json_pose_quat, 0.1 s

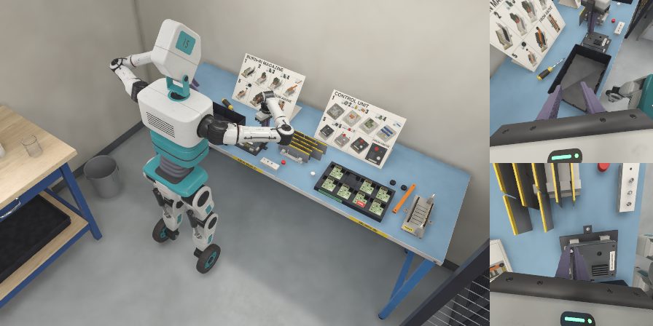R 468 -249 59, 0 0 -100, -97 24 0, 8. L 366 159 251, 33 -47 -82, -82 -57 0, 48. Base. Camera -896 -994 1505, 57 36 -74, 57 -82 4
{"right": {"position": [0.468, -0.249, 0.059], "rotation": [0.001, 0.616, -0.788, 0.001], "gripper": 0.008}, "left": {"position": [0.366, 0.159, 0.251], "rotation": [0.140, 0.846, -0.439, 0.267], "gripper": 0.048}, "base": [0.000, 0.000, 0.000]}

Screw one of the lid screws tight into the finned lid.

{"right": {"rotation": [0.001, 0.612, -0.791, 0.001], "gripper": 0.023}}
